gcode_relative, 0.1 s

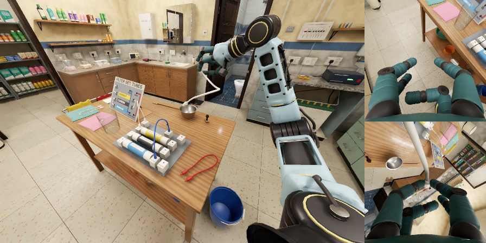R 558 -385 464, 83 18 -53, 19 80 57, 7, tips 18 -8 130, 19 15 132, -19 34 132, -19 17 112. L 540 376 312, 67 1 -74, 0 -100 -1, 32, tips 19 24 131, 19 -24 131, -19 -37 131, -19 -22 84. Base. Head -29 35. Camera 127 -45 570, 72 -39 -57, -48 -88 0

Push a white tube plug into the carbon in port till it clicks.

T1 G91 G1 X-2.8 Y2.0 Z-4.0 A4.8 B0.1 C-4.5 S0.0
T2 G91 G1 X0.0 Y0.0 Z0.0 A0.0 B0.0 C0.0 S32.5
